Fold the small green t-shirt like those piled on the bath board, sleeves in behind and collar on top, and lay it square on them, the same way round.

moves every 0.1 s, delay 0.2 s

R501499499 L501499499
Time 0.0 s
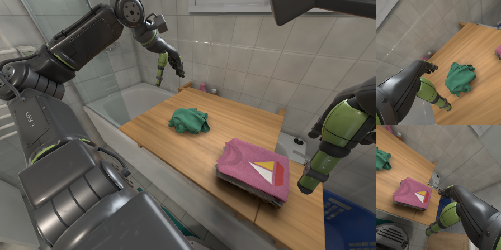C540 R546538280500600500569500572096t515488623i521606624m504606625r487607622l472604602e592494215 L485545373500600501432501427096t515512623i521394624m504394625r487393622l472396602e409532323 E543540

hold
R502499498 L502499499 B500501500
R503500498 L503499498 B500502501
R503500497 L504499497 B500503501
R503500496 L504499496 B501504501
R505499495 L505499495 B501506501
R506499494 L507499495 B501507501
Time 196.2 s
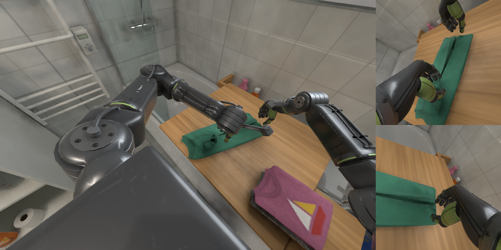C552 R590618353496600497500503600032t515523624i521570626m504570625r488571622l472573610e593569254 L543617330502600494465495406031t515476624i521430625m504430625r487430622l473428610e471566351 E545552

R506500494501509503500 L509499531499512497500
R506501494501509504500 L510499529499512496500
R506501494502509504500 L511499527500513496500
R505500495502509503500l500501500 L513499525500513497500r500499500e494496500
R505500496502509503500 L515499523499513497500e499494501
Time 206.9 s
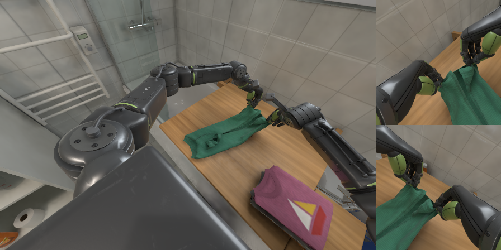C552 R592614348486596523570493571000t512550620i521554625m503556626r488549621l473551609e600577243 L580614373514597481406507465000t516450620i521443626m504448624r487450622l473448610e480565350 E545552

R489488493502500499500 L489488494500499499500
R488489493 L489489494500499499500
R488490493501501500500 L488489494500499499500
R489490494 L488490494500499499500
R490492494501500500500 L490491494
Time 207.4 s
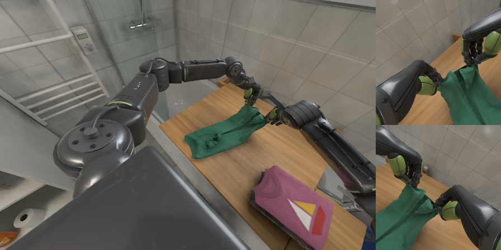C552 R586608345488596526571490570000t512550620i521554625m503556626r488549621l473551609e602576242 L574608370516597482407509464000t516450620i521443626m504448624r487450622l473448610e470561352 E545552

R492494495 L493493495
R495496496 L495495497500500499500
R497497498e501496501
L499499498
hold
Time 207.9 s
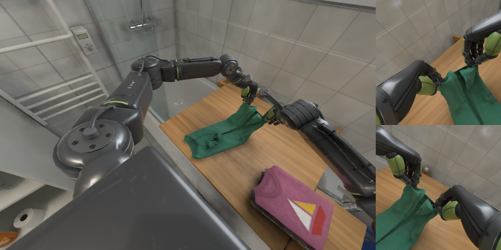C552 R582606343488596527571490569000t512550620i521554625m503556626r488549621l473551609e602576242 L571606369518597483408511463000t516450620i521443626m504448624r487450622l473448610e466560352 E545552

hold
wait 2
B494502500
B482507500
L498497498501499500500 B467514500
L494495497 B455519500
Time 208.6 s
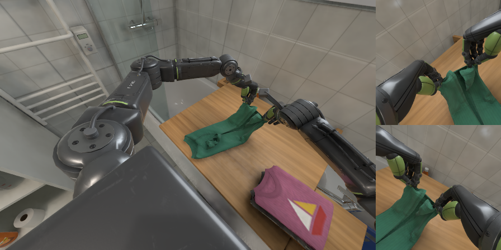C552 R582606343488596526571490570000t512550620i521554625m503556626r488549621l473551609e601574242 L570606369518597482408510463000t516450620i521443626m504448624r487450622l473448610e465560352 E545552

R495496497501501499500 B448521500
B448521500
B453519500
B463515500
B476509500
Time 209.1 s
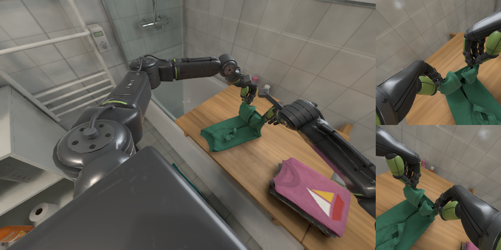C552 R582605343489596527572489569000t512550620i521554625m503556626r488549621l473551609e603575242 L570605369518597483408511462000t516450620i521443626m504448624r487450622l473448610e466560352 E545552

hold
hold
hold
hold
hold
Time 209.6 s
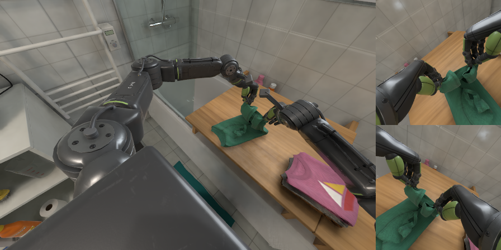C552 R583606343488595527572489569000t512550620i521554625m503556626r488549621l473551609e603575242 L571606369518597483408510462000t516450620i521444626m504448624r487450622l473448610e466560352 E545552

hold
hold
R501499499
hold
hold
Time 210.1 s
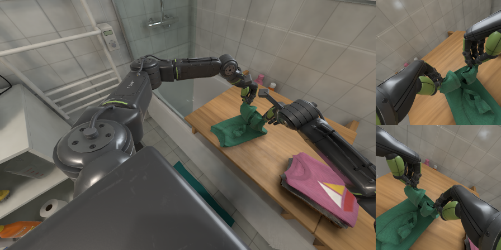C552 R582605343488596527572489569000t512550620i521554625m503556626r488549621l473551609e602575242 L571605369518597483408511462000t516450620i521444626m504448624r487450622l473448610e466560352 E545552

hold
B497502500
B486507500
B473513500
B464517500
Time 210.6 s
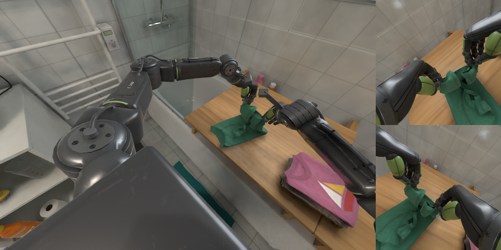C552 R582606343488596527572490569000t512550620i521554625m503556626r488549621l473551609e600575242 L570606369518597483408510462000t516450620i521443626m504448624r487450622l473448610e463560351 E545552

B465516500
B474512500
hold
hold
hold
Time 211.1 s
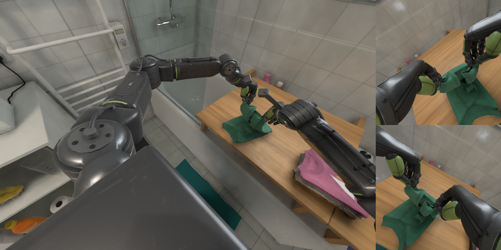C552 R583604343489596528572488569000t512550620i521554625m503556626r488549621l473551609e605575243 L571604369519597484408512462000t516450620i521444626m504448624r487450622l473448610e468560353 E545552

hold
hold
hold
hold
hold
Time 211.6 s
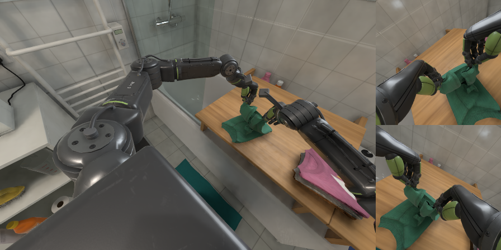C552 R582606343488596527572490569000t512550620i521554625m503556626r488549621l473551609e601575242 L570606369518597483408510462000t516450620i521444626m504448624r487450622l473448610e464560352 E545552

hold
hold
hold
hold
hold
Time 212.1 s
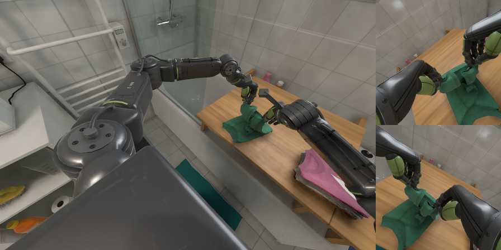C552 R582606343488596527572489569000t512550620i521554625m503556626r488549621l473551609e602575242 L571606369518597483408510462000t516450620i521444626m504448624r487450622l473448610e465560352 E545552

hold
hold
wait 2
R497499498501500499500 L498499498500500499500
R495501497501501498500 L496500497501500498500
R492503495502501496500 L492502496501500497500
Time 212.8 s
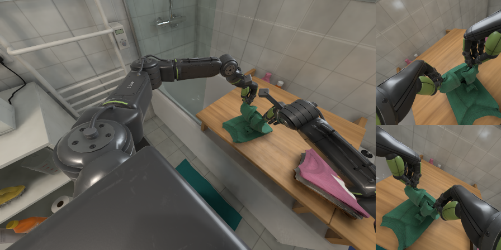C552 R582605343488596527572489569000t512550620i521554625m503556626r488549621l473551609e602575242 L570605369518597483408511462000t516450620i521444626m504448624r487450622l473448610e465560352 E545552

R490504494503501495500 L490504495502501496500
R488505494504502494500 L489505494502501495500
R487506494504502493500 L488506493502501494500
R487507493504502493500 L488507494502500494500
R487507493504502493500 L488507494502500495500
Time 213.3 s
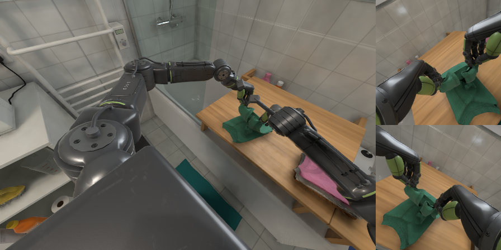C552 R577608341498595532572479566000t512550620i521554625m503556626r488549621l473551609e600578242 L566608367525596486409518464000t516450620i521444626m504448624r487450622l473448610e457563351 E545552

R487507494504502493500 L488508493501501495500
R487508494503502493500t505506498 L488508494502501494500
R488509493503502493500e493506504 L488509495502501494500
R488509494504502493500e493505504 L489508494502500494500
R489509494505502494500 L489509493502500494500
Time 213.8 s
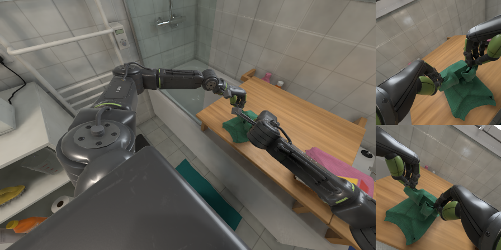C552 R572612339510592538571467562000t512550620i521554625m503556626r488549621l473551609e597582244 L561612365534593488411528465000t516450620i521444626m504448624r487450622l473448610e449565350 E545552

R489510494505502495500 L489509493502500493500
R489510494504502495500 L489510494502501493500
R489510494504502495500 L490510494503501493500
R490511494505502495500 L490511494503500493500
R491512495505502495500 L491511494502500493500
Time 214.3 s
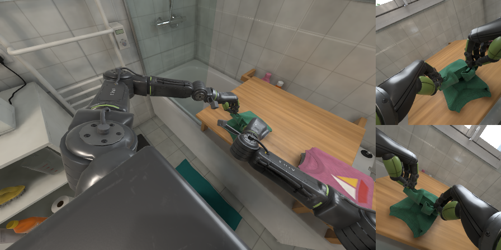C552 R566617337521587545569454556000t512550620i521554625m503556626r488549621l473551609e593587245 L555617363545589492414540467000t516450620i521444626m504448624r487450622l473448610e441567347 E545552

R491512495505502495500 L491512495502500493500
R492512495504502494500e489507505 L491512495502500492500
R493511495504502494500 L493511495502500493500
R494509496503502495500 L495509496502501494500
R496508497502502497500 L497507496502501495500
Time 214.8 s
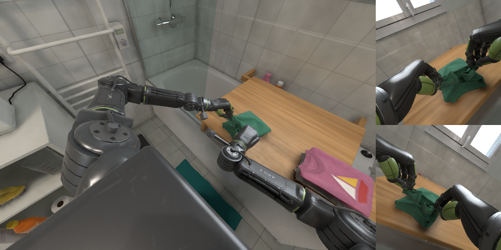C552 R562624335531580551566443549000t512550620i521554625m503556626r488549621l473551609e588592246 L551624361556582495421553470000t516450620i521444626m504447624r487450622l473448610e435573343 E545552

R497505498502501498500 L498504497501500496500
L499503497
hold
hold
hold
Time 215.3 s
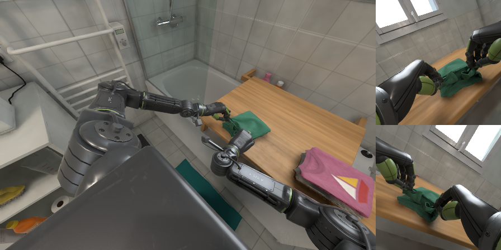C552 R560627334537576553564437545000t512550620i521554625m503556626r488549621l473551609e585595247 L549627360563578497425560471000t516450620i521444626m504447624r487450622l473448610e434575342 E545552

R500500499501500499500
R500500499501500498500 L499499499501500499500
R500501498501501498500 L499501499502500497500
R500501498502501497500e494506499 L499502498502500496500
R499502498502501496500 L500502498502500495500
R499503498502501495500e492510498 L499502499502500495500
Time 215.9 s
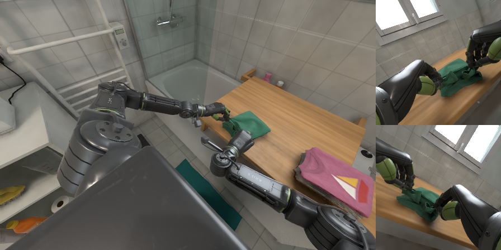C552 R561628334540574554563435544000t512550620i521554625m503556626r488549621l473551609e584595247 L549628360565576498426562473000t516450620i521444626m504447624r487450622l473448610e434576342 E545552

R499503499502501495500 L499503499502500495500
R499503498502501496500e491510497 L500502498502500495500
R499502499503501496500 L500502498502500495500e500508496
R500503498502501496500e492509496 L499502498502500496500
R500501498502501497500 L499501499501500497500
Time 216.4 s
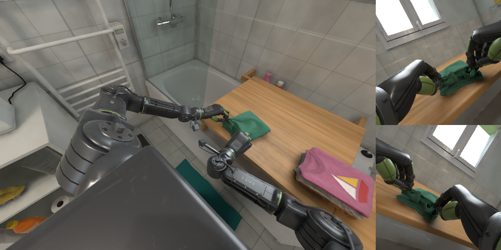C552 R560630334546569556558429540000t512550620i521554625m503556626r488549621l473551609e581600246 L549630360572570500433570475000t516450620i521444626m504447624r487450622l473448610e434579341 E545552

R500501498e495508496 L500500499501500498500
R500499499501500499500e496505497
hold
hold
hold
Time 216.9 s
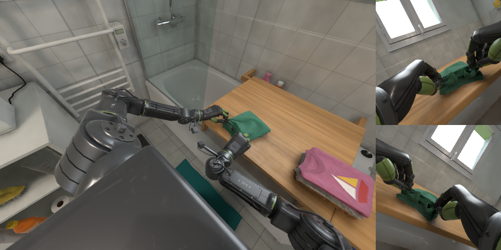C552 R560631334550566557555426538000t512550620i521554625m503556626r488549621l473551609e578603244 L549631360575567501436573476000t516450620i521444626m504447624r487450622l473448610e434581340 E545552

hold
R500499499t505502499i500494497m501497498r499503501l499503501 Lt500499499i499507497m500499500r500497500l499498500
Rt504487503i500507500m501508500r499512501l498514502 Lt500514503i500495499m500488501r500488501l498488501
Rt503471504i500520500m501512499r500522501l498522501 Lt499529504i500483500m500480501r500476501l498477501
Rt504470504i499518500m500518500r500523500l500523499 Lt500531504i500484500m500477501r500474500l500476500
Rt501475502i500518500m500515500r501515499 Lt499523502i500483501r500483499
Rt500488500i500509500r500510499l502509499 Ll502492498
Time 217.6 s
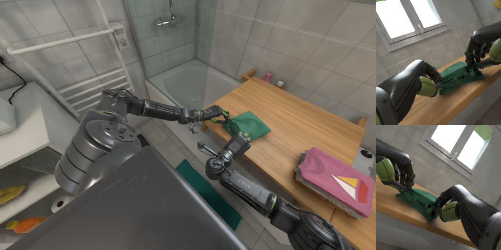C552 R560631334550566557555426538017t514533624i521566625m504565625r487564623l471567611e578603244 L549631360574567501435573476019t515468624i521434625m504433625r487434623l470432611e434581340 E545552

Ri500505500 Li500495500
Ri500501500
hold
hold
hold
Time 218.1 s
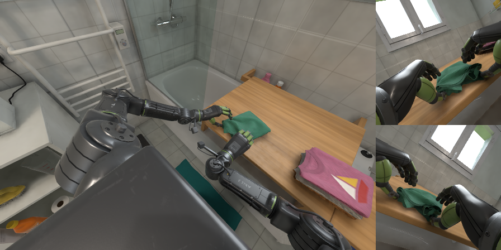C552 R560631334550566557555426538047t515516624i521578625m504577625r487578622l473580610e578603244 L549631360574567501435573476047t515484625i521422626m504422625r487422622l472420609e434581340 E545552

R499499498499500501500 L499499498500500501500
R497498497e497505497 L497498497500500503500
R495498496498500502500e496508495 L495498496499500505500
R494498496497499503500e496508495 L494498496498499506500
R493498496497499504500e496506495 L494497495498499507500
R494497495497500505500e496505496 L493497495498500508500
R495498495496500505500e497504497 L494498496498500508500
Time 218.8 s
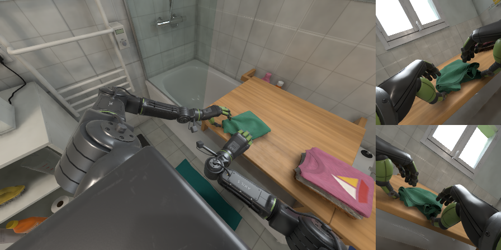C552 R558630333547569555557429540047t515516624i521578625m504577625r487578622l473580610e577606242 L547630359570571501431568475047t515484625i521422626m504422625r487422622l472420609e432579339 E545552

R496498496496500504500 L496498496498500508500
R497498497497499504500 L497498496498500509500
R498498498497499505500 L498498497498500509500
R500499499496500505500 L500498497498500508500
R501500499495500506500 L502498498498500508500
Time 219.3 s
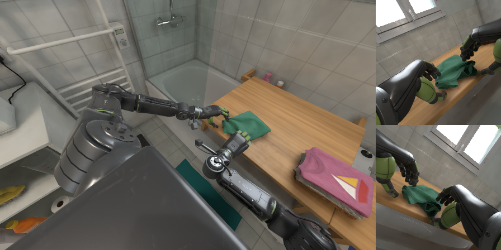C552 R556630331541576550563437545047t515516624i521578625m504577625r487578622l473580610e576607240 L544631358558581498422555472047t515484625i521422626m504422625r487422622l472420609e430576339 E545552

R502500500494499506500 L503500499498500509500
R503502500494498506500 L504500500498500509500
R504503500494498506500 L505502500498500509500
R505503500494499506500 L505503500498500508500
R505503500495499506500 L505502500498500508500
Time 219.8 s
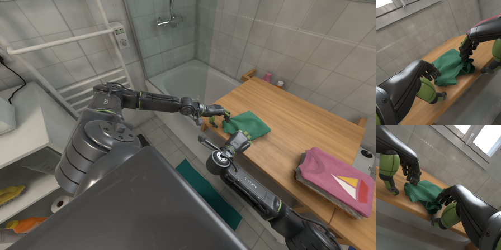C552 R556632331530586542568450553047t515516624i521578625m504577625r487578622l473580610e577607240 L544631358543590494413539470047t515484625i521422626m504422625r487422622l472420609e433576341 E545552

R505503500495499507500 L504502501499500508500
R505502500495498507500 L504501500499501507500
R505501501496498507500e507495500 L505501500499501505500
R506501501496498507500 L505501501499501504500
R506501500496499508500 L505501501499501505500
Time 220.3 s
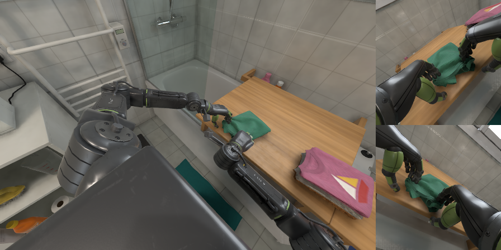C552 R558634331518592534572464560047t515516624i521578625m504577625r487578622l473580610e580606239 L546633358530595490408526469047t515484625i521422626m504422625r487422622l472420609e438577343 E545552

R505501500496499507500 L504501501499500505500
R504501500496498506500 L504501500500500503500
R503500500498499504500 L503501500500500502500
R502500500499499503500 L502500500500500502500
hold
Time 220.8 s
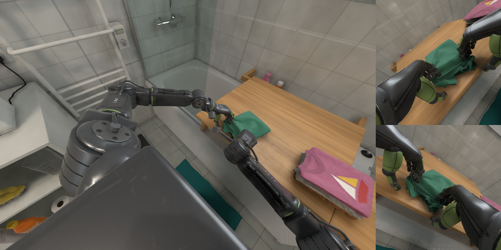C552 R560635332505596527574478564047t515516624i521578625m504577625r487578622l473580610e582605238 L548635359523597489407519469047t515484625i521422626m504422625r487422622l472420609e442578344 E545552

R501499499m500501500
hold
hold
Rm501501500
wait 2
Lm499500501
Rm500501501
Ri500499500
Rm499501501 Lm500499500
hold
Rm499500500
hold
L500499499
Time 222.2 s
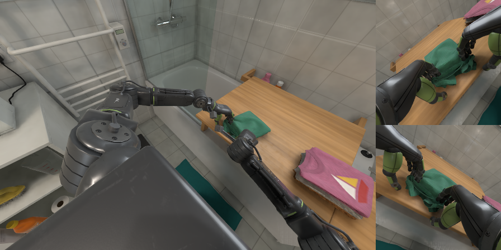C552 R560635332504596526574480564047t515515624i521577625m504578626r487578622l473580610e582605238 L549635360522597489406518469047t515484625i521422626m504422625r487422622l472420609e443578344 E545552

hold
Lm501499500
hold
hold
Ri500500501
hold
hold
Rm501500500 Lm499500500
Ri500500499
Ri500501499
hold
hold
Rm500500499
hold
hold
Rm499500500
hold
hold
Rm500500501 Lm501500500
hold
Ri500499500
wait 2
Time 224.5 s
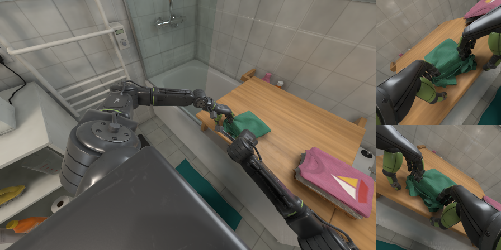C552 R560635332504596526574480564047t515515624i521577625m504578625r487578622l473580610e582605238 L548635360522597489406518469047t515484625i521422626m504422625r487422622l472420609e443578344 E545552

hold
Lm499500500
hold
Rm500501500
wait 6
Ri500500501
hold
hold
hold
hold
Ri500501499 L500499498
R500500498 L499499497500499501500m501500501
R500500497500499500500 L498499496499498502500
R500500496500498500500 L498499495499498502500
R500500496500497499500m500499500 L498499494500498501500
R499501495501497498500i500499500 L497500493500497500500
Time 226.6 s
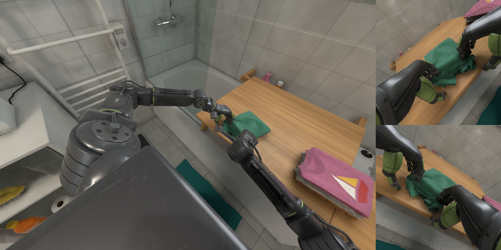C552 R560635332504596526573480565048t515515624i521578625m504578625r487578622l473580610e583605238 L548635359521597488407516468047t515484625i521422626m504422626r487422622l472420609e443578344 E545552

R499501495502498498500 L496500493500497500500
R499501494503498497500 L496499492500497499500m499500499
R499501494503498497500 L496499493500497499500
R499501495502498497500 L496499493500497499500m499501499
R499500496502498498500i500499500 L497500494500497499500
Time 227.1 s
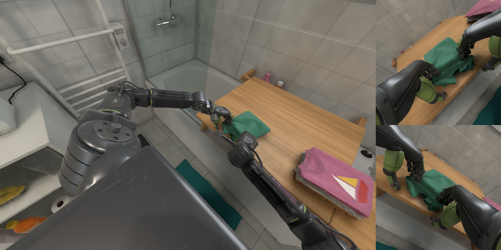C552 R560636330506595530569474568048t515515624i521578625m504578625r487578622l473580610e584606234 L546635356522597489409516463047t515484625i521422626m504422626r487422622l472420609e440578343 E545552

R499500496502498498500 L497500494500497500500
R499500496502499498500 L498499495500498500500
R499500497501499499500i499498500 L499499496
hold
R500499498 Lm501501500
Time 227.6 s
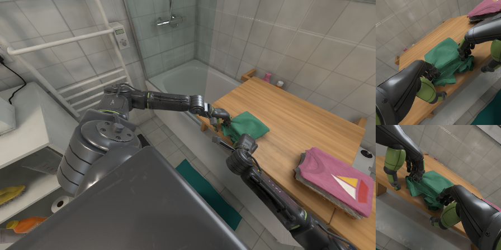C552 R560636329509594533566469569048t515515624i521578625m504578625r487578622l473580610e585607232 L545635354523597490411517459047t514484625i521422626m504422625r487422622l472420609e438579342 E545552

Ri500499500
hold
Lm500501500
hold
Ri501500500
Rm501499500
hold
hold
Rm500499500
hold
Lm500500501
hold
Rm499499499
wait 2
Ri499500500
Rm500500501 Lm499501500
Lm499501499
hold
Lm500500499
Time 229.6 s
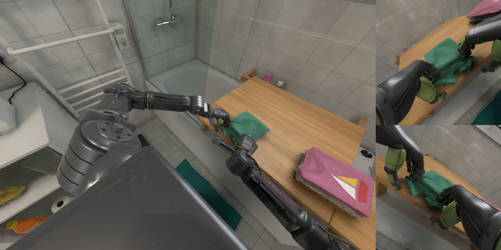C552 R560637328509594533566469569047t515515624i521578625m504578625r487578622l473580610e585607232 L545635353523597490411517459047t515484625i521422626m503423626r487422622l472420609e438579342 E545552

R500500499501500499500 L499500498501499499500
R500500498 L498500498501499498500
R499500497502500498500i501499500 L498500497501499497500m501500500
R499501497503499498500 L498500496502499496500
R499501497503499497500 L498501495502498495500
R499501496503499497500 L497501495502498495500
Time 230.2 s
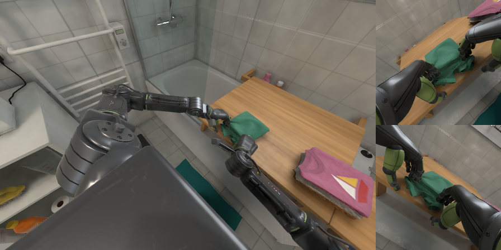C552 R560637328511593535565467568047t515515624i521578625m504578626r487578622l473580610e585607232 L544636353526596492412520458047t515484625i521422626m504422625r487422622l472420609e436580341 E545552

R499501496504499497500e502501497 L497501495503498494500
R499501496504499497500e502500497 L497501494503498494500
R499501496504500497500 L497502494503498494500m500501501
R499501496504500497500 L498501494503499494500
R499501496503499497500 L498501494502499495500
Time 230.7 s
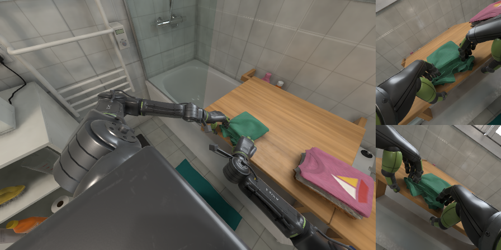C552 R559637327515590541562459567047t515515624i521578625m504578626r487578622l473580610e586608229 L543636351536593497416531456047t515484625i521422626m504422625r487422622l472420609e432583338 E545552

R499501496503499497500i499499500m500499499 L497501495502498495500
R499502497504499497500 L497502495503498494500m499501500
R498502497504499497500 L497502495503498494500
R499501496504500497500 L498501495503498494500m499501499
R499501496504500497500 L498501495503498494500m500501499
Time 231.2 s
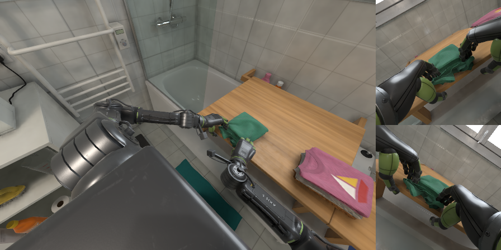C552 R559638326520586547558451565047t515515624i521578625m504578625r487578622l473580610e586609227 L542637349545589503421542456047t515484625i521422626m504422626r487422622l472420609e427589331 E545552

R499501496504499497500 L497502495503498495500
R499501496504499498500 L497501495503498495500
R499501496504499498500 L498501495503498494500
R499501497504499498500 L498502495503498494500
R499501497504499498500i501499500m500500501 L498502495503499495500m501501500
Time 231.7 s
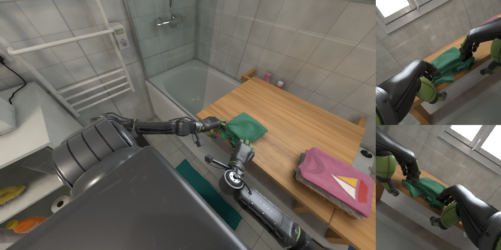C552 R559639325524581554555443561047t515515624i521578625m504578625r487578622l473580610e585611225 L541638347554584509427552455047t515484625i521422626m504422625r487422622l472420609e424598322 E545552

R499501497504499497500 L498501495503499495500
R499501497504499497500e502500498 L498501495503498494500
R499501497504499498500 L498501495503498494500
R500501497504499498500 L498501496503498495500
R500501497504499498500 L498501497502498496500
